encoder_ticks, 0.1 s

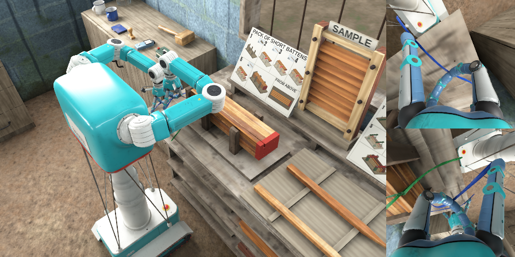R joints 88 28 -64 109 93 -98 -17, 348 -24 1010, 0 0 -100, -42 91 0, 0, tips 0 -4 111, 87 0 116, 0 7 111, -79 0 120. L joints 64 46 -73 114 71 -84 5, 380 157 838, 0 -1 -100, -25 97 -1, 0, tips 0 7 109, 83 0 119, 0 -5 109, -88 0 115. Torso joints 444. Base. Camera -325 -1128 2093, 40 58 -71, 78 -62 -6
3046,2370,1321,3288,3103,932,1856,0,0,-4,111,87,0,116,0,7,111,-79,0,120,2773,2571,1212,3347,2861,1089,2101,0,0,7,109,83,0,119,0,-5,109,-88,0,115,444,0,0,2048

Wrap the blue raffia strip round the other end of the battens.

3046,2370,1321,3288,3102,932,1856,1,0,-1,109,87,0,117,0,2,108,-79,0,120,2785,2577,1222,3358,2879,1076,2107,0,0,5,108,86,0,116,0,-3,108,-86,0,116,444,0,0,2048
